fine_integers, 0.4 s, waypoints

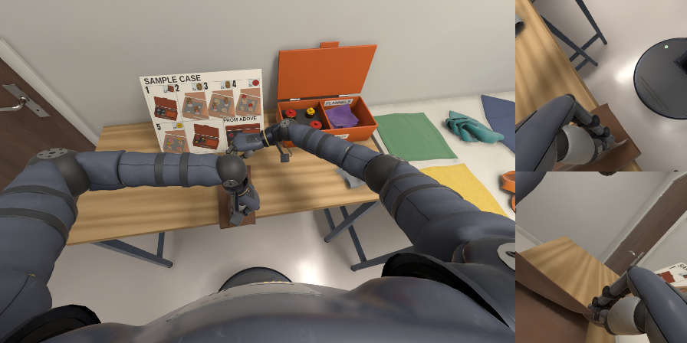R 543 18 929, -1 50 -87, 0 87 50, 0, tips 15 45 124, 25 48 125, 6 50 126, -10 43 56, -22 42 50. L 346 25 929, 0 50 -86, 0 86 50, 0, tips 14 -44 124, 24 -46 124, 6 -50 127, -10 -43 56, -22 -42 51. Base. Head -8 58. Camera 119 -10 1525, 52 -7 -85, -14 -99 0
54279,1838,92890,26,-30281,-8142,0,1523,4451,12390,2501,4806,12503,582,5038,12568,-1015,4262,5584,-2178,4182,5049,34588,2518,92923,-64,-30302,-8202,0,1353,-4363,12400,2384,-4574,12417,628,-5049,12683,-1005,-4314,5577,-2171,-4153,5099,0,0,0,-1385,10132

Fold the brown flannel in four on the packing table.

54485,-1266,89670,26,-29331,-11044,39,2110,8421,9867,1648,2866,11468,391,2891,11155,-1059,4187,5670,-2127,4147,5108,34347,-198,89710,-19,-29356,-11179,0,2121,-8352,9851,1595,-2677,11326,352,-2762,11159,-1021,-4344,5552,-2130,-4151,5100,-86,2,-2,-1385,10122
